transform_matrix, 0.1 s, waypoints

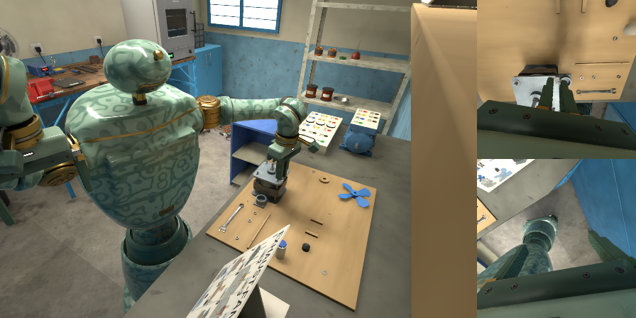R 318 -278 316, 0 0 -100, 0 -100 0, 110. L 422 285 144, 1 1 -100, 2 -100 -1, 12. Base. Camera 777 -272 633, -59 59 -56, 69 72 3
right matrix: 1.000 0.000 -0.002 0.318 0.001 -1.000 0.001 -0.278 -0.002 -0.001 -1.000 0.316; gripper: 0.110
left matrix: 1.000 0.021 0.010 0.422 0.021 -1.000 0.006 0.285 0.010 -0.006 -1.000 0.144; gripper: 0.012
base: 0.000 0.000 0.000

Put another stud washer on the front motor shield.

right matrix: 1.000 0.001 -0.001 0.319 0.001 -1.000 0.000 -0.278 -0.001 0.000 -1.000 0.316
left matrix: 1.000 0.011 0.000 0.402 0.011 -1.000 0.007 0.290 0.000 -0.007 -1.000 0.144; gripper: 0.009
